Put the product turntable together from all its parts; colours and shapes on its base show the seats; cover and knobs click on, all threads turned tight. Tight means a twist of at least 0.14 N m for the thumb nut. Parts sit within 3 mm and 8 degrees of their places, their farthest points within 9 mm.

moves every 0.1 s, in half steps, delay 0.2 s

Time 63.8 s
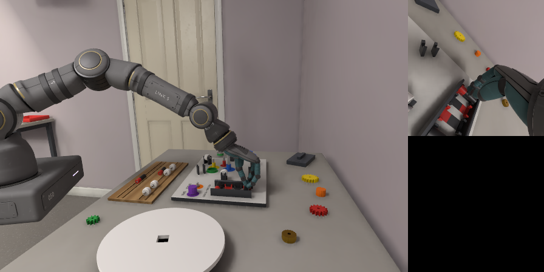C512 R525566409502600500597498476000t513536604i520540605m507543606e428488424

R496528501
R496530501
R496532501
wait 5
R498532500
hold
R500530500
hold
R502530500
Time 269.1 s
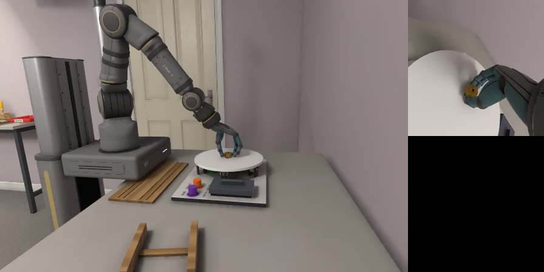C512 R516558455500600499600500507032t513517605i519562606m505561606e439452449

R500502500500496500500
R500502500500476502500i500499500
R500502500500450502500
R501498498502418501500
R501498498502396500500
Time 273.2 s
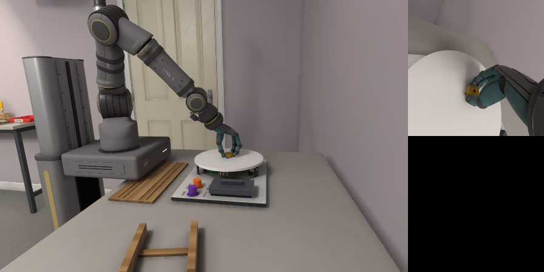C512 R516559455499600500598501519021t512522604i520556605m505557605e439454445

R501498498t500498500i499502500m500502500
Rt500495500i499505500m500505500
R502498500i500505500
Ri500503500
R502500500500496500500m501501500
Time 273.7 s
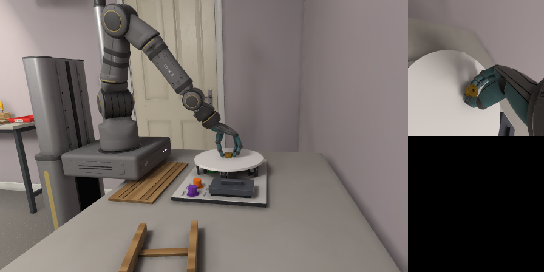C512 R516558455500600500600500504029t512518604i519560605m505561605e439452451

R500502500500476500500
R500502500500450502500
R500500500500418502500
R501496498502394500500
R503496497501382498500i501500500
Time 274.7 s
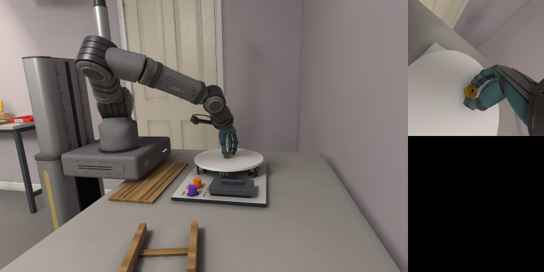C512 R517558455501600499537501593034t512516604i520562605m506562605e440489409

R498500500500376500500
R498500500498376500500
R499500502498376500500
R499500502497380503500t500502501i500497500m500497500
R499498502499396502500t500504501i500495500m500495500
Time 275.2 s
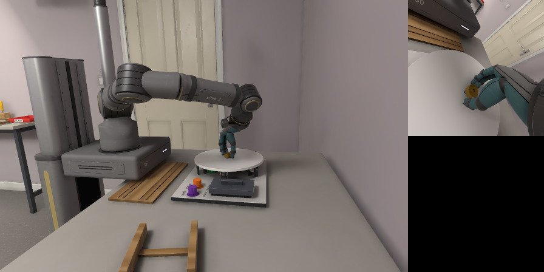C512 R517558455501600500442500582034t512516604i520562605m506562605e461499417

R500496502498420500500i500495500m500495500e540488544
R500498500498452500500t500506500i500495500m500495500
Rt500506500i500495500m500495500
Rt500506500i500495500m500499500
Rt500504499i499498500m500498499
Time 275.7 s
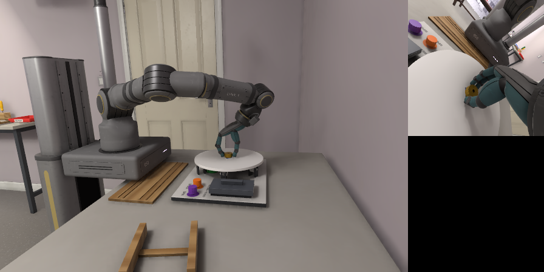C512 R517558455500600500404500529024t513520605i521557605m506557606e470498426

Rt501511496i499495498m499494497
Rt502517494i498492497m499491496
Rt501514496i499493498m500493497
R498498499m500493498
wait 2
Rt501516496i499493498m500493498
Rt501518495i499492498m500492497
Rt501520494i498491497m500491497
hold
R498498499500512498500
R498498499500536498500
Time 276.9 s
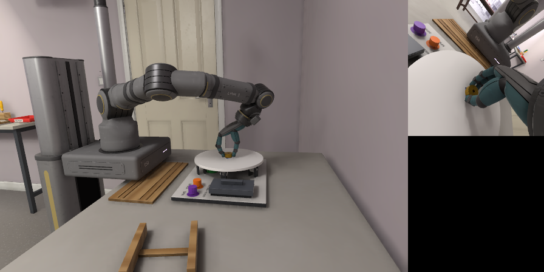C512 R516558455500600500404500528020t512522605i520555605m505555605e470498426

R498498499501568498500
R498498500502596500500
R500498500502614500500
R500498500502622500500
R500498500502626500500
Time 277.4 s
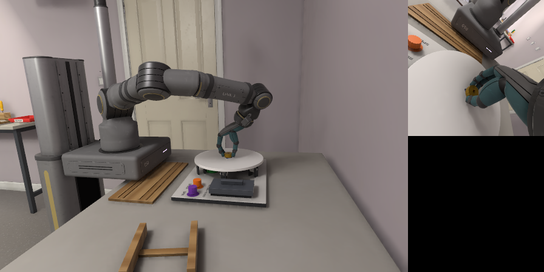C512 R516559455501600499427501568020t511522604i520554605m505555605e462495418

R500498500502626500500e404460462
R500498500502626500500
R502498500502624500500t504519494m500490496
R501498498502624500500
R500500498502624500500
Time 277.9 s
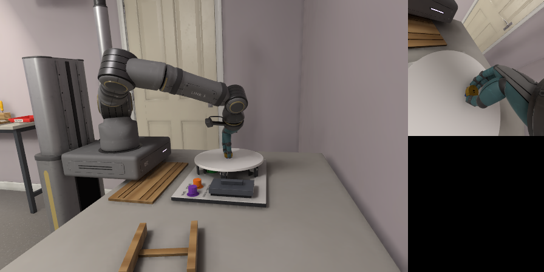C512 R516558455500600499518501598020t511522604i520555605m505556606e441484412

R500500498502626500500
R498502500500624500500
R498502499500614500500t502510498i499495499m500495498
R498500499500594498500t500499500i500499500m500499500
R499498496500566498500i500501500m500501500
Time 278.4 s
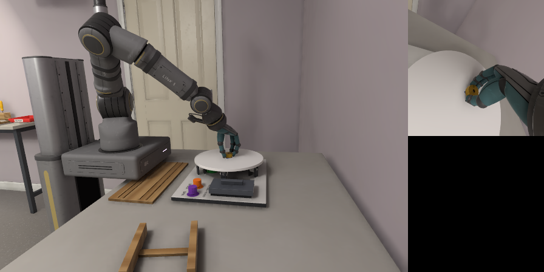C512 R516559455499600500592500539020t511523604i520555605m505556605e437458435

R501496496500534498500t501498500i500501500m500501500
Rt501498500i500502500m500501500
Rt501497500i500502500m500502500
R500500498498500500500t501495500i499506500m500505500
R500500500i499506500
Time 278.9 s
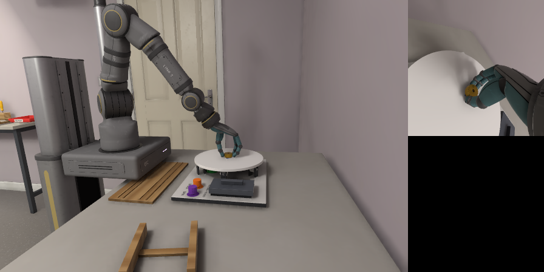C512 R516558455501600500600499502025t512520604i520558606m506558606e439452451

Ri500503500
Rt500499500
hold
R500502500500488502500
R500502500500464502500
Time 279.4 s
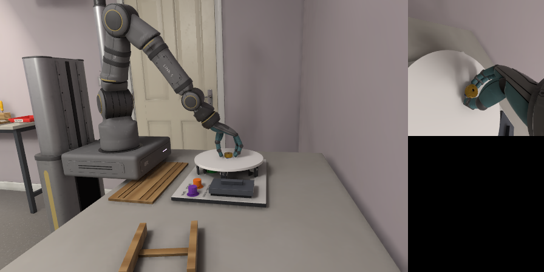C512 R516558455501600500600499502034t512516604i520563606m506563606e440452452

R500502500500434500500
R500498500502406500500e463586336
R501498498502386500500
R503496497501376498500
R503498495500376498500
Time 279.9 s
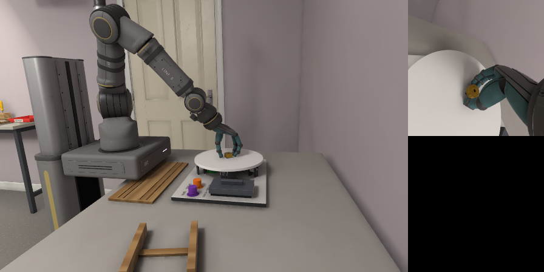C512 R516559455500600500589501545034t512516604i520563605m505563605e435465425

R501500498500376500500
R500500500500384500500t500505500i500494500m500494500
R498500500500404500500
R498500500500432500500t500505500i500494500m500494500
R498500500499464502500t500504500i500494500m500494500
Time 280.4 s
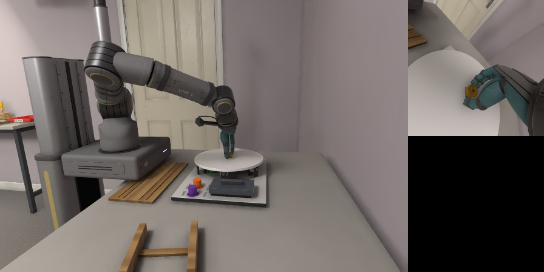C512 R517558455501600500513500599030t512518604i520560606m505560606e444489411

Rt500504500i500494500m500499500
Rt500503499i499497499m500497499
Rt501515496i499493498m500493497
Rt503525491i498488495m499487494
R500500498500512500500t503526490i498487495m499486494
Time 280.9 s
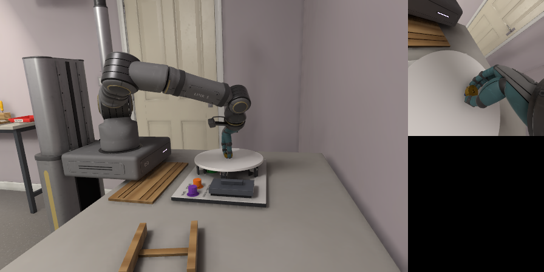C512 R516559455500600500491500600021t513522604i520555606m505556606e448491412

R500500500500534500500t502519494i498490497m500490496
R502500500500562498500i498491497
R502500500500586500500t502520493i498490497m500490496
R500500500500594500500t502519494
R500500498502586500500t502520493
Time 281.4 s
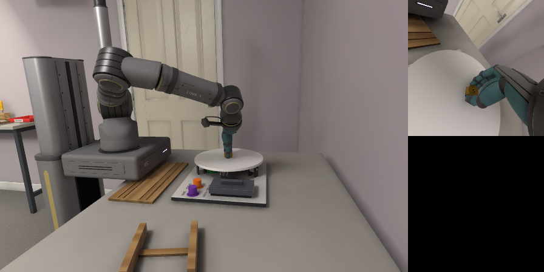C512 R516559455501600499524501597020t513523604i520555605m505555605e441486412

R501500498502574500500t502523491i498488496m500488495
R501500498502568500500t503526490i498487496m500487495
R501500498500568500500t503526489i498486495m500486494
R501500498500568500500t503524491i498487496m499487495
R502500500500568500500t502519494i498489497m500489496
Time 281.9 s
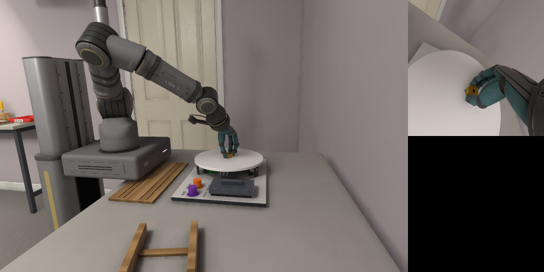C512 R516559455500600500577500564019t513523604i520555605m505556605e434470420

R500500500500568500500t502518494i498490497m500490496
R500502498500568500500
R500502498500564500500
R500502498498560500500t504522492i498488496m499488495
R501500496498554500500t505524490i497487495m499486494
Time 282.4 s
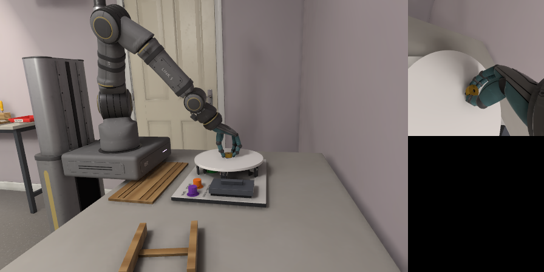C512 R516559455500600500599500515020t511523604i521555605m506556605e438454443

R501498496500548500500t506526490i497486495m499485494e516484589
R501498496500544500500t508526490
R500500494500534500500i497487496
R500500494500524500500i497488496e503500528
R499500496500490500500t511527489
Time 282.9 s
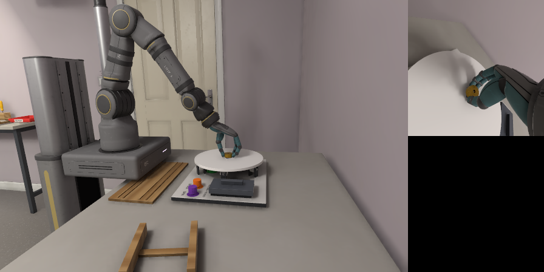C512 R517559456501600500598499478019t507523604i521553605m506556605e442450464

hold
hold
hold
Rt511527489i497487495
R501500496500502502500
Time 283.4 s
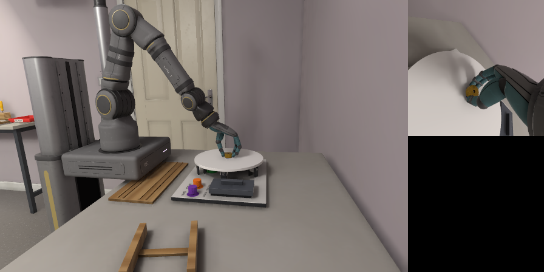C512 R517559456501600500598499482019t509523604i521554605m506556605e441451461

R500500494500506502500
R500500494500508502500
hold
hold
Rt511528488
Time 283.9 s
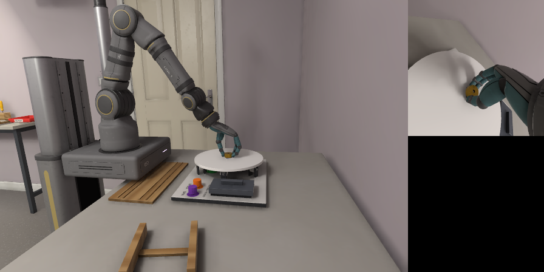C512 R517559455500600500598500479019t510523604i520554605m506556605e441451463

hold
hold
R500500498500500500500
hold
hold
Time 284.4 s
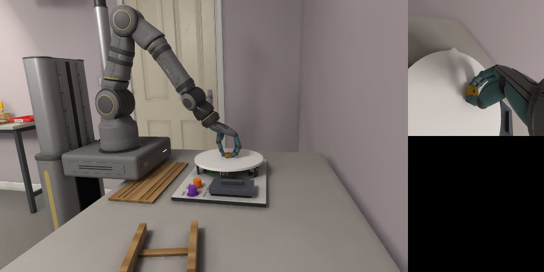C512 R517559455501600500598499479019t512523604i520554605m506556605e441451463

hold
Rt507517494i498491497m499491496
Rt501503500i500499500m500498500
Rt500499500i500501500m500501500
Rt500499500i500502500m500502500
R500500498t501499500i500502500m500502500
Rt501498500i500502500m500502500
Rt501494500i499506500m500505500
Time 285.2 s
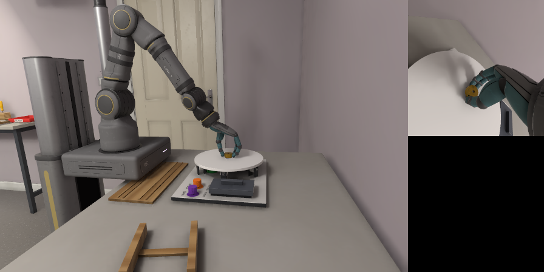C512 R517559455501600500598499479024t511520604i521557605m506558605e441451463

Rt501495500
Rt501497500m499503500
hold
hold
hold
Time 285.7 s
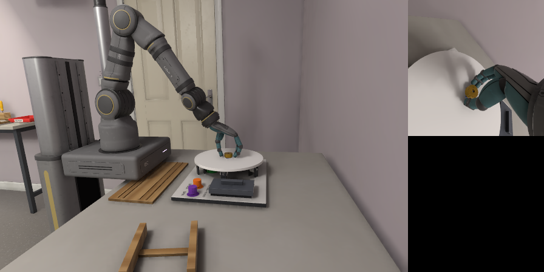C512 R517559455501600500598500479035t512515604i520563605m505563606e441451463

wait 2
R501498498
R501494498
R500486498
R500478498
R498476499
R500476498e483494525
R500478498e484496527
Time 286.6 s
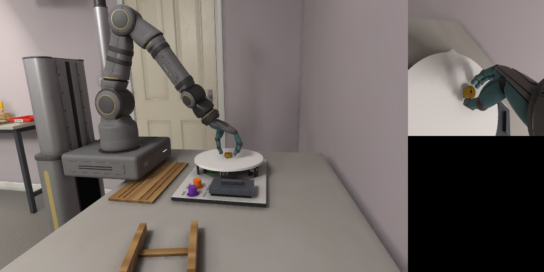C512 R516555455501600500598499479035t512515604i520563605m505563606e439450465

R500478500e486496528
R500478500e485498524
R502476500500498500500
R502476500
R501478498
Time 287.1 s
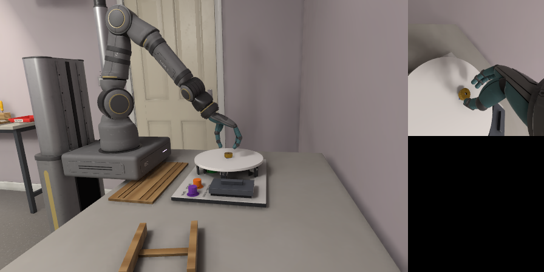C512 R516550455501600501598500479035t512515604i520563605m505563606e435449470

R500478498
R500476498t500497500i500504500m500504500
R500468498t500491500i500509500m500510500
R500460498t500488500i500512500m500512500
R498454499
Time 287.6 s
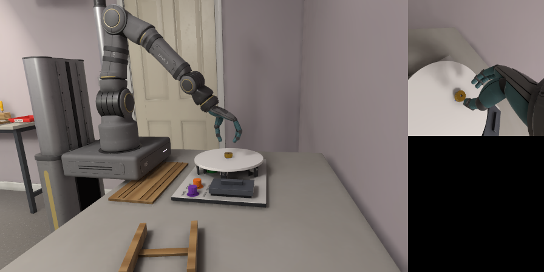C512 R516544455500600501598500479041t512513604i520566606m505566606e431448472

R498452499
R498446499
R500426498
R500414498
R498426500
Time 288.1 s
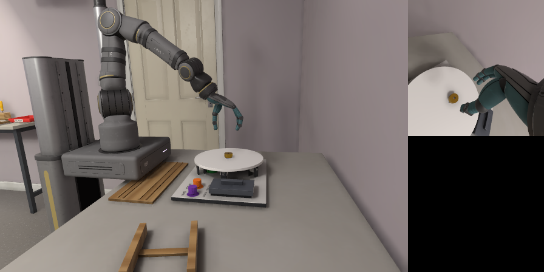C512 R516532455500600501598500479059t512503604i520575605m505575606e424449482

R498452500
R500476498
hold
hold
hold
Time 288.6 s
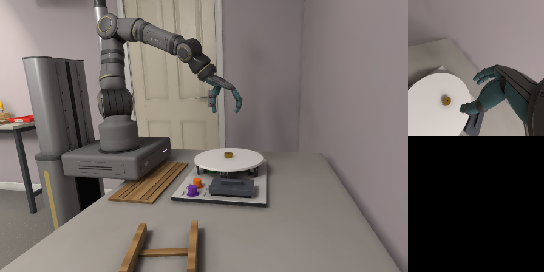C512 R515521455500600500598500479059t512503604i520575605m505575606e421451489

hold
hold
hold
hold
hold
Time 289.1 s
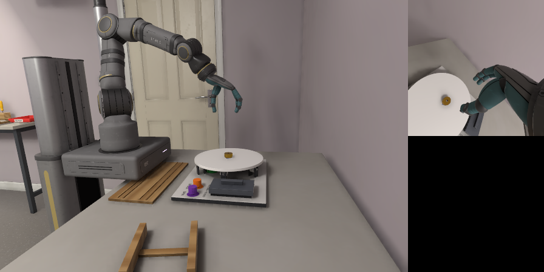C512 R515521455500600500598500479059t512503604i520575605m505575606e421451489

hold
hold
hold
hold
hold
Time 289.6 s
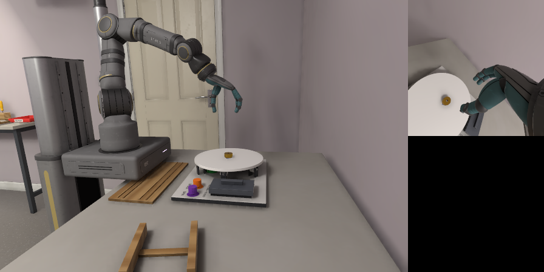C512 R515521455500600500598500479059t512503604i520575605m505575606e421451489

done
